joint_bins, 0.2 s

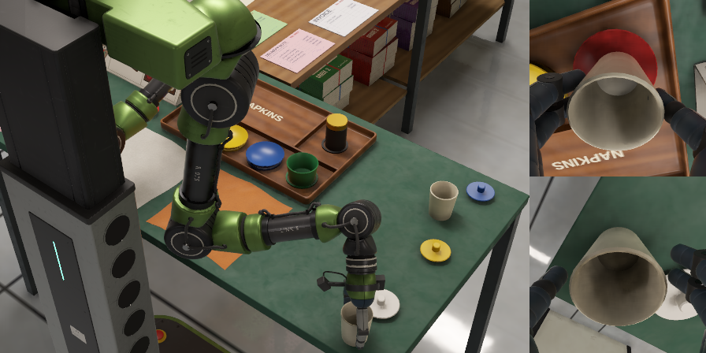R joints 62 -17 126 -39 -97 -112, 150 -498 832, -1 0 -100, 76 65 0, 88, tips 0 -53 146, 12 52 146, -12 52 147. L joints -8 2 114 -39 -100 -118, 480 234 862, 0 0 -100, 39 92 0, 53, tips 0 35 145, 12 -35 146, -12 -36 147. Torso joints 606. Base. Camera -771 -979 2168, 58 45 -67, 61 -79 -1

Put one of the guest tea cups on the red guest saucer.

128 128 128 128 128 128 179 128 128 128 128 128 128 128 128 128 128 128 126 128 130 130 77 128 128 128 128 128 128 128 128 128 128 128 128 128
